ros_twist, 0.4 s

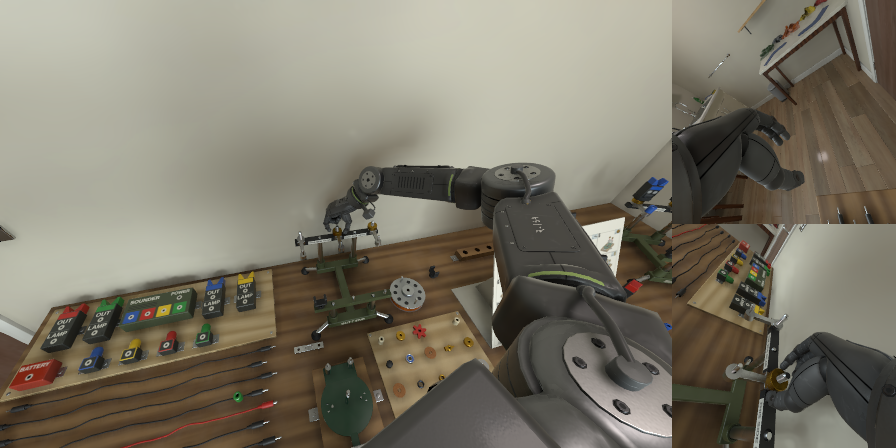R 581 -313 1021, 0 0 -100, 66 75 0, 21, tips 12 16 104, 13 63 106, 6 36 62, -8 34 55, -18 32 50. L 469 685 1109, -1 0 -100, 8 -100 0, 44, tips 12 -11 105, 20 -67 105, 6 -68 105, -8 -34 55, -18 -33 50. Base. Head -30 43. Camera 125 -41 1543, 63 -37 -68, -51 -86 0

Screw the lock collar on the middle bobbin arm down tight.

right_twist: {linear: {x: -0.001, y: 0.000, z: 0.001}, angular: {x: 0.00, y: 0.00, z: -0.05}}
right_gripper: {position: 0.013}
right_thumb: {thumb_x: 0.000, thumb_y: 0.013, thumb_z: 0.000}
right_index: {index_x: 0.000, index_y: -0.016, index_z: -0.002}
right_middle: {middle_x: 0.000, middle_y: 0.000, middle_z: 0.000}
right_ring: {ring_x: 0.000, ring_y: 0.000, ring_z: 0.000}
right_little: {little_x: 0.000, little_y: 0.000, little_z: 0.000}
left_twist: {linear: {x: 0.000, y: 0.000, z: 0.000}, angular: {x: 0.00, y: 0.00, z: 0.00}}
left_gripper: {position: 0.044}
left_thumb: {thumb_x: 0.000, thumb_y: 0.000, thumb_z: 0.000}
left_index: {index_x: 0.000, index_y: 0.000, index_z: 0.000}
left_middle: {middle_x: 0.000, middle_y: 0.000, middle_z: 0.000}
left_ring: {ring_x: 0.000, ring_y: 0.000, ring_z: 0.000}
left_little: {little_x: 0.000, little_y: 0.000, little_z: 0.000}
cmd_vel: {linear: {x: 0.000, y: 0.000}, angular: {z: 0.000}}
head: {pan: 0.00, tilt: 0.00}
